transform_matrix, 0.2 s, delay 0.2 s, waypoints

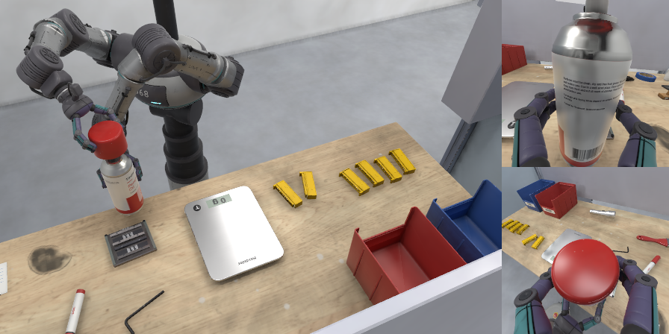R 413 119 260, 17 80 -57, 98 -21 0, 58, tips 0 -35 96, 8 35 97, -8 35 97. L 409 117 129, 72 69 -10, 69 -72 0, 59, tips 0 36 96, 8 -34 97, -8 -34 97. Camera 838 591 785, -63 -26 -73, -38 93 0
right matrix: 0.118 0.978 0.172 0.413 0.562 -0.208 0.800 0.119 0.819 0.003 -0.574 0.260; gripper: 0.058; thumb: 0.000 -0.035 0.096; index: 0.008 0.035 0.097; middle: -0.008 0.035 0.097
left matrix: 0.070 0.690 0.720 0.409 0.070 -0.723 0.687 0.117 0.995 0.003 -0.099 0.129; gripper: 0.059; thumb: 0.000 0.036 0.096; index: 0.008 -0.034 0.097; middle: -0.008 -0.034 0.097

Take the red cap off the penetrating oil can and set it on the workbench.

right matrix: 0.114 0.979 0.167 0.435 0.562 -0.203 0.802 0.101 0.820 0.002 -0.573 0.257; gripper: 0.044; thumb: 0.000 0.006 0.082; index: 0.008 -0.001 0.088; middle: -0.008 -0.001 0.088
left matrix: 0.070 0.699 0.712 0.408 0.068 -0.715 0.696 0.168 0.995 -0.001 -0.097 0.135; gripper: 0.044; thumb: 0.000 -0.006 0.082; index: 0.008 0.000 0.088; middle: -0.008 0.001 0.088
